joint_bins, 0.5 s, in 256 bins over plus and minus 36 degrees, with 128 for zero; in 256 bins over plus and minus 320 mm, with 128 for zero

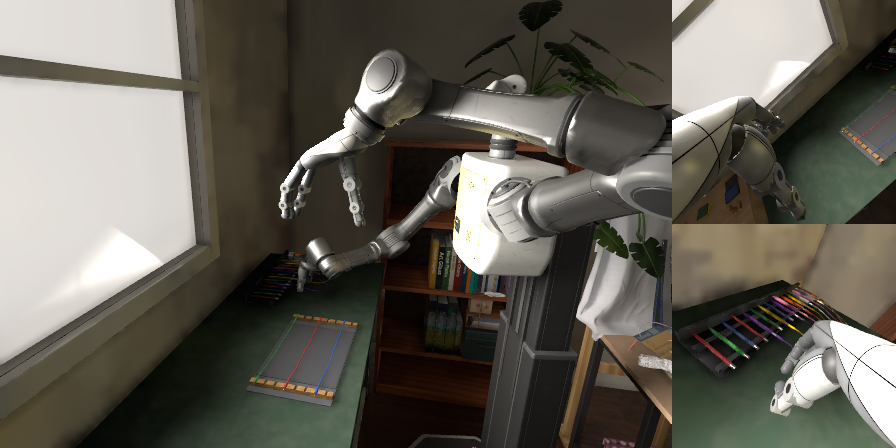R joints 25 32 -44 98 2 -107 131, 617 -307 68, 28 2 -96, 11 -99 1, 4, tips 17 36 122, 18 65 124, 7 47 80, -11 43 71. L joints 55 112 -26 130 109 -65 27, 482 381 548, 0 0 -100, -94 34 0, 104, tips 9 10 133, 25 -112 135, 6 -113 135, -11 -113 131. Torso joints 829. Base. Camera 451 1007 718, 2 -96 -29, -100 -3 2

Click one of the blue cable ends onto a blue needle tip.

131 116 84 161 111 139 103 10 128 128 128 128 128 128 128 128 128 128 128 128 128 128 128 128 128 128 128 255 128 128 128 128 128 128 128 128 128 128 128 128 128 128 128 128
